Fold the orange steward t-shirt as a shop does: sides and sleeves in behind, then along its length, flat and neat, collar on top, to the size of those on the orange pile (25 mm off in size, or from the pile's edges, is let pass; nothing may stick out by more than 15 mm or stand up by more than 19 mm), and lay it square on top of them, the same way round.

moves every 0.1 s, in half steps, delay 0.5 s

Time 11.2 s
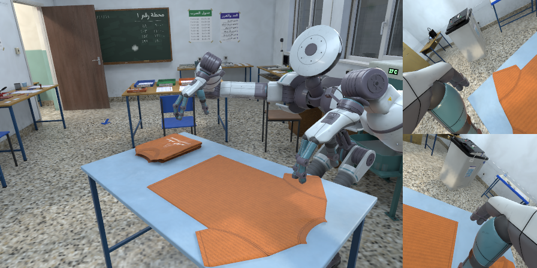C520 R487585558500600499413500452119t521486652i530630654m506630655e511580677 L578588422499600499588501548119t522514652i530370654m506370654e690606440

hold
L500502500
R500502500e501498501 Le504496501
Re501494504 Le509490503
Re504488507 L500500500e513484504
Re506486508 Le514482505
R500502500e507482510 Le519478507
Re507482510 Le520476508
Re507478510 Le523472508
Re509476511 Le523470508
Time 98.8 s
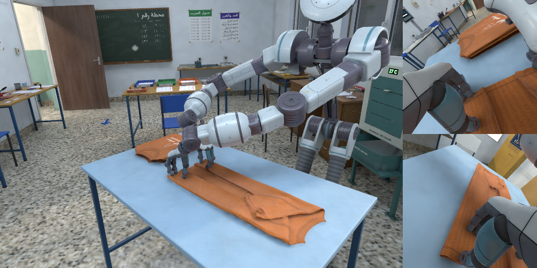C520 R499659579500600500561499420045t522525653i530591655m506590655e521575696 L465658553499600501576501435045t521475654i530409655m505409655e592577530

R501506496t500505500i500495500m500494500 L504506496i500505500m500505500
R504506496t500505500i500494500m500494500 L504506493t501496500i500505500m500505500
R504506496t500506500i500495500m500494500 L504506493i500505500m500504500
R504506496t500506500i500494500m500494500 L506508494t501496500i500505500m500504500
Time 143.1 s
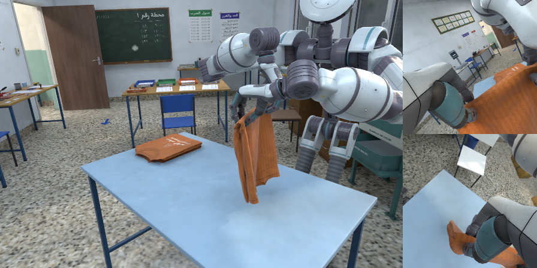C520 R556565509463589526567545441005t520541653i529566655m506568654e510540603 L531565475466590528576543451004t521459654i530434655m504436655e673562459

R434500517501476501500e485472536 L469500503500474503500
R434498517500476503500e485462538 L469496503500474503500
R432496515500476503500e488470533 L469496503500474503500
R435498515501476501500 L468498505499476501500
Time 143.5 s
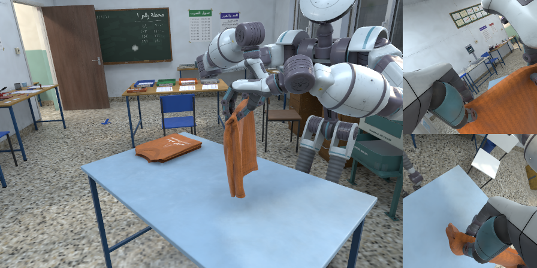C520 R542562513457588520576547456005t520541653i529566655m506568654e508537609 L523562474459589522582546467004t520459654i530434655m504436655e674560459

R432498515501476501500 L469504506500476500500
R431496514501476501500 L466498506499474501500
R430498513501476501500 L468498508499474501500e479490502
R431500514501474501500 L466500512499476501500
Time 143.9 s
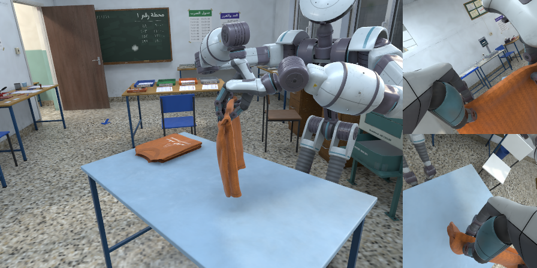C520 R528562515453587512582548469005t521541653i529566655m506568654e505532616 L517561475455588515586547482004t520459654i530434655m504436655e673557458

R430498513499474501500 L466500512499476501500
R430498513499476501500 L465500511499474501500
R427498513500476503500e496482518 L463498512499474501500
R425498511501476501500e495462520 L465500513500474500500
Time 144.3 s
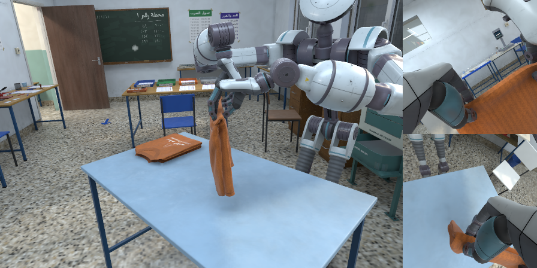C520 R513562518451587504586549486005t521541653i529566655m506568654e504532621 L509562476452588506588548499004t520459654i530434655m504436655e669556458

R427496510501474501500e496464518 L464500515500474500500
R427500510501474501500e499482513 L465502516499474501500
R425498509499474501500e499492507 L462498516499474501500
R425498509499476501500e500494503 L461498518497474500500
